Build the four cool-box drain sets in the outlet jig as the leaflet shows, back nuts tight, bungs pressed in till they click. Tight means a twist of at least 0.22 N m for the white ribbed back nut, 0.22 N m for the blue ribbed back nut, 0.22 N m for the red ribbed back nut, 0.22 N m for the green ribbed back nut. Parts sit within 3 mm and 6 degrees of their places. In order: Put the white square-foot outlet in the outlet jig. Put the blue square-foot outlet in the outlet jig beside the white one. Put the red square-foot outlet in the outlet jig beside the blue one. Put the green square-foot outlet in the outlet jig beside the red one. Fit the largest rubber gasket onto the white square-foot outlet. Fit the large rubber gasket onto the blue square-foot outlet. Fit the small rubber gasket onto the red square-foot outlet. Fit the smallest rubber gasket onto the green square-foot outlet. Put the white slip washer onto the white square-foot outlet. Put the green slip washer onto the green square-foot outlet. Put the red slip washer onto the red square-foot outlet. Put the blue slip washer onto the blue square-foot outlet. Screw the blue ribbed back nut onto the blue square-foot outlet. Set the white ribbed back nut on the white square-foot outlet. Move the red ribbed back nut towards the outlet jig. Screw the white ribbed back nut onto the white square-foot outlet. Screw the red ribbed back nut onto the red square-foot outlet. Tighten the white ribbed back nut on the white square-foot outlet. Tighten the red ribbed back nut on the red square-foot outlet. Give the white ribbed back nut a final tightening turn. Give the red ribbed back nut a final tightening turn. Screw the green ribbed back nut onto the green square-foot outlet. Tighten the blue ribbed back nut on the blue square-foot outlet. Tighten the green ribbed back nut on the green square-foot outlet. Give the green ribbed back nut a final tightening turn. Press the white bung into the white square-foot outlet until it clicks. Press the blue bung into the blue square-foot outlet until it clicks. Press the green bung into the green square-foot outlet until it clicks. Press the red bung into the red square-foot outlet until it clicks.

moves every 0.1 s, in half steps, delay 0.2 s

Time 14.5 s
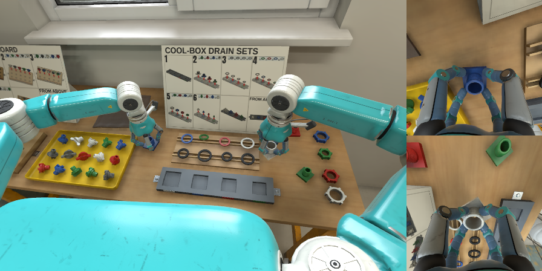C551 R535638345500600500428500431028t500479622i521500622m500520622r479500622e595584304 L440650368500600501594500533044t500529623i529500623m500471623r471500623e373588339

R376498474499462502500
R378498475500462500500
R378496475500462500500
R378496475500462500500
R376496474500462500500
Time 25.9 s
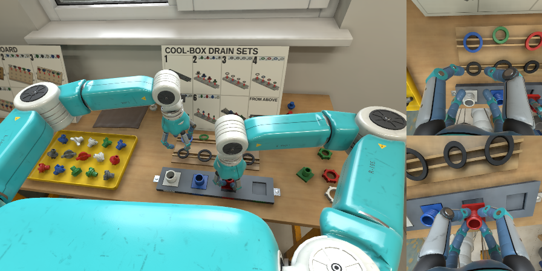C551 R508646323500600501549501413020t500483622i517500622m500517622r483500622e580591317 L472635355500600500583500556051t500532623i532500623m500467623r468500623e400581343

R498508499
R499508497
R501508498
hold
hold
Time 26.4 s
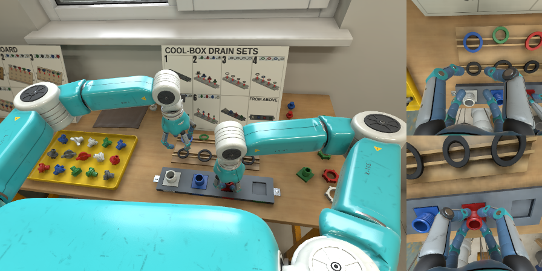C551 R508650323500600502551501414020t500484622i516500621m500517622r483500622e580593316 L472635355500600500583500556051t500532623i532500623m500467623r468500623e400581343

R502486501496502499500
R502470501492502502500
R500462500486502503500
R501466498482502502500
R500478500487502501500
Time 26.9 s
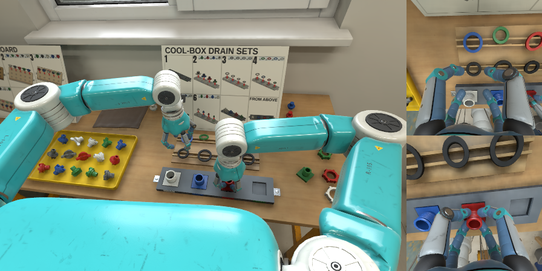C551 R508646323499600497550498413020t500484622i517500622m500517622r483500622e581590316 L472635355500600500583500556051t500532623i532500623m500467623r468500623e400581343

hold
hold
R499496497500500500500
R499500497
R499512497508496498500
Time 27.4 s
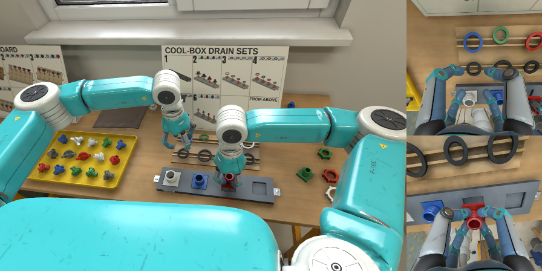C551 R508643323498599490549492413020t500484622i517500622m500517622r483500622e580589317 L472635355500600500583500556051t500532623i532500623m500467623r468500623e400581343

R501524496516494498500
R499524494513496499500
R499516497
R501510498
R501510498
